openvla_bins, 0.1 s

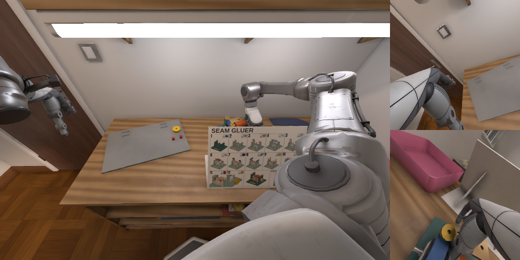R 338 -4 803, 2 62 78, 29 75 -60, 26, tips 15 22 122, 17 80 123, 7 48 68, -12 47 60. L -422 -32 449, 0 72 70, 50 60 -62, 104, tips 9 10 133, 25 -112 135, 6 -113 135, -11 -113 131. Base. Head -30 44. Camera 653, 0 -71 -70

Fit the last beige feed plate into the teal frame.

128 128 128 129 128 128 26 128 128 128 128 128 128 128 128 128 128 128 128 128 128 128 128 128 128 255 128 128 128 128 128 128 128 128 128 128 128 128 128 128 128 128 128
